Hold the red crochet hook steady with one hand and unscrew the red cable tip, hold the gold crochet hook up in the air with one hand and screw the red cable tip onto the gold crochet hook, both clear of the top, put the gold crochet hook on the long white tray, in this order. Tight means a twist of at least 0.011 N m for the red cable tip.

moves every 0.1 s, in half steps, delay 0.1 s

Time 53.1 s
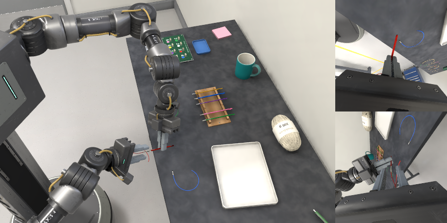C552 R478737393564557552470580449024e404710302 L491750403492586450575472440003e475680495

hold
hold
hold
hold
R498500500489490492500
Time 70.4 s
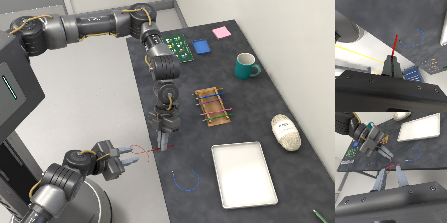C552 R470729386563557552536538415028e404695291 L491750403492586450575472440003e475680495

R502502502565560556500
R510510510551548543500e499530518
R521518518536532529500e504526525
R526526523526524523500
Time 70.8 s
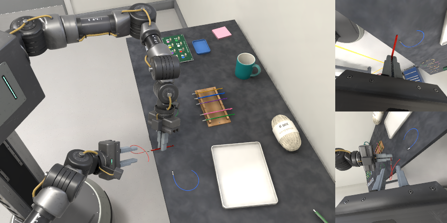C552 R472731388564557552490572432028e404702294 L491750403492586450575472440003e475680495

R528526525525522521500
R525522521520518516500
R517518517514514511500
R510510510509510508500
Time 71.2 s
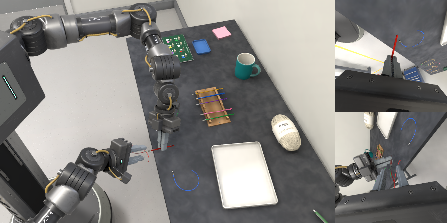C552 R477736392563557552474579445028e405707299 L492750404492586450575472440003e475680495

R505504505505506505500
hold
R500500500
R500500500500500500472
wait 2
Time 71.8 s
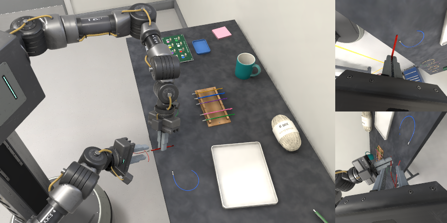C552 R478737393564557552470580448028e405709302 L491750403492586450575472440003e475680495

hold
hold
hold
hold
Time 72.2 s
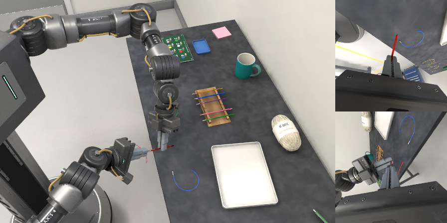C552 R478737393564557552470580448002e405709302 L491750403491586450575472440003e475680495

hold
R498500500490490490500
R498500500479480480500
R498498498465466469500
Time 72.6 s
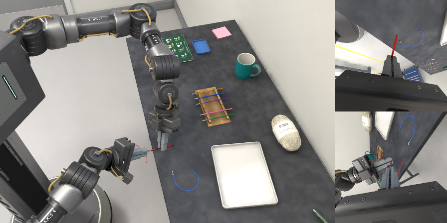C552 R478737393564557552476579443002e405708301 L491750403492586450575472439003e475680495

R500498498452456459500e514458488
R500498500440446449500
R498498500433440444500
R498498500429436441500e516446491
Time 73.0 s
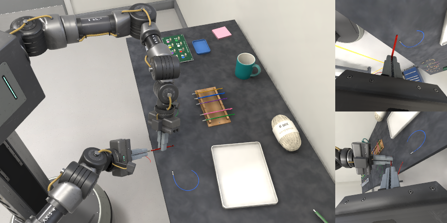C552 R478737393564557552514558420002e407701299 L491750403492586450575472440003e475680495

R498498500429434441500
R498498500427434439500
R498500500429436439500e516444501
R498498500429436439500
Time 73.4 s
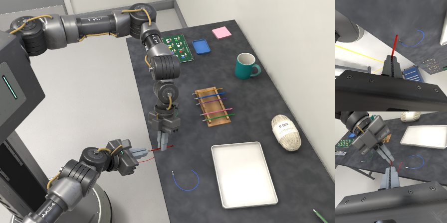C552 R478737393564557552569489428002e411688298 L491750403491586450575472440003e475680495

R498498498427436439500
R498498500429436441500
R498498498429436441500e514442515
R498498498429436441500
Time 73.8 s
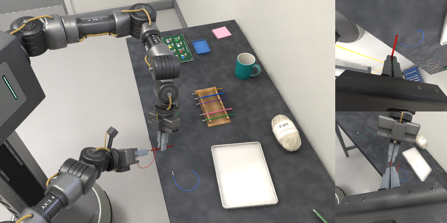C552 R478737393564557552572433485002e414677299 L491750403491586450575472439003e475680495

R498498500427434439500
R498500500429434439500e513448519
R498498500429436439500
R498498498429436439500
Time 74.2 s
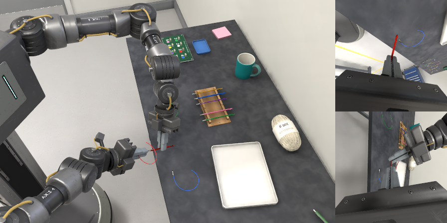C552 R478737393563557552529420552002e416666303 L491750403491586450575472439003e475680495

R498498498427436439500e509444530
R498498498429436441500e506466521
R498498500427434441500e501484506
R498498498429434439500e500498500
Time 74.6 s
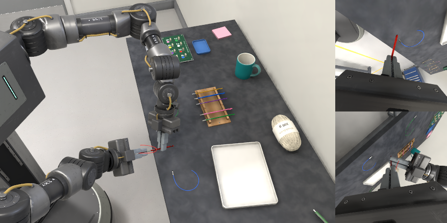C552 R478736393563557552467459585002e418658308 L491750403491586449575472440003e475680495

R496500497429436439500e500498500
R496498497429436439500e499502496
R496498499429434439500e500500500
R498498500429436441500e500498500
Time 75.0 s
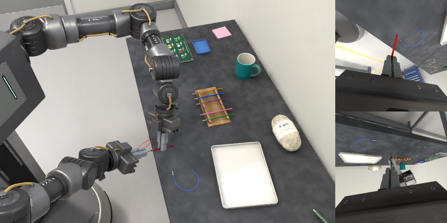C552 R478737393564557552426525563002e418658308 L491750403491586450574472439003e475680495

R498498498429436441500e499502496
R498498498429434439500e499504496
R496500497429436441500
R496498497436442446500
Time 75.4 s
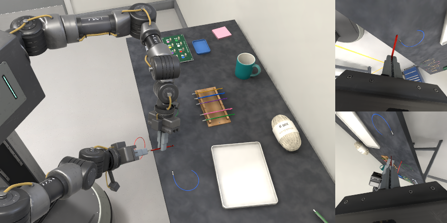C552 R478736393564557552430571508002e418658308 L491750403491586450575472440003e475680495

R498498500443448454500
R498498500458462464500
R496498497470474474500
R497498495484486487500
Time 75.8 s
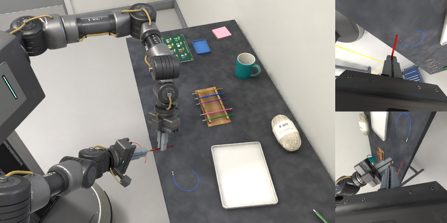C552 R478736393564557552466581453002e419651313 L491749403491586449575472440003e475680495

hold
R498500498500500500500
hold
hold
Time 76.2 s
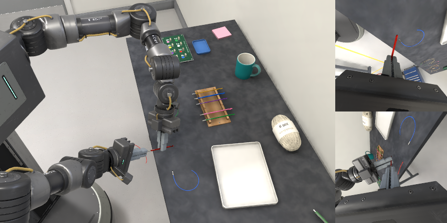C552 R478736393563557552471580447002e419651314 L491749403491586449575472440003e475680495

R498500500500502500526
R500502500
hold
R498500500502500502500
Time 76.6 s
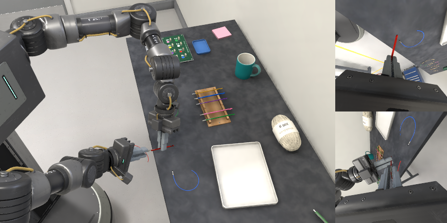C552 R478737393564557552471580447024e419651314 L491750404492586450575472440003e475680495

R491492494505504505500
R484484487509508508500
R476478477516514513500
R470472474521520518500
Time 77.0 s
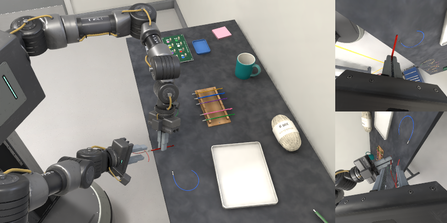C552 R476735392563557552467581451028e418650312 L492750404491586450575472440003e475680495

R470472474525522521500
R473476479528524523500
R486486489542538536500e485520459
R495496495558554551500e489544459
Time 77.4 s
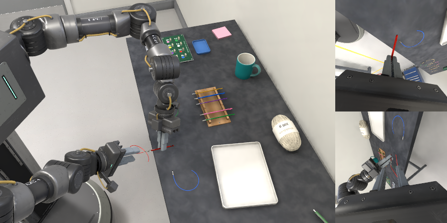C552 R470729387564557552446581477028e413649301 L491750403492586450575472440003e475680495

R500502498565562556500
R500500498567562556500
R500500500569562559500
R500500502569562559500
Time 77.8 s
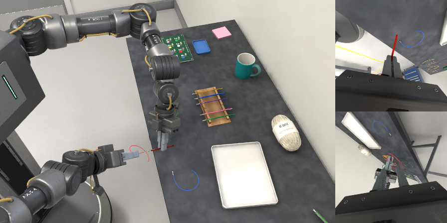C552 R470729386564557552423550540028e412659295 L492750403492586450575472440003e475680495

R500500502569562559500e496536487
R500498500567562556500
R500498500567562556500
R500500500567562558500e496534487
